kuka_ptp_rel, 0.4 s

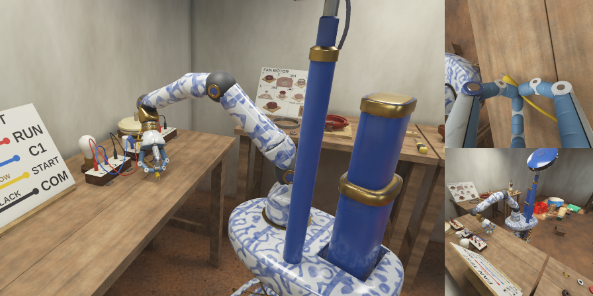R joints -27 40 -12 76 28 91 30, 458 235 35, -49 23 -84, 79 -29 -54, 2, tips 0 -9 129, 8 2 132, -9 3 132. Torso joints 358. Base. Camera -370 763 542, 64 -66 -39, -71 -70 3

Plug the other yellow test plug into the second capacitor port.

PTP_REL {A1 -1.00, A2 -9.08, A3 -0.78, A4 1.36, A5 -7.14, A6 -7.81, A7 -9.72}
GRIP(0.0)
SET_thumb({thumb_x 0.0, thumb_y 2.9, thumb_z -0.7})
SET_index({index_x -4.7, index_y -2.7, index_z -3.3})
SET_middle({middle_x 3.6, middle_y -1.7, middle_z -2.6})
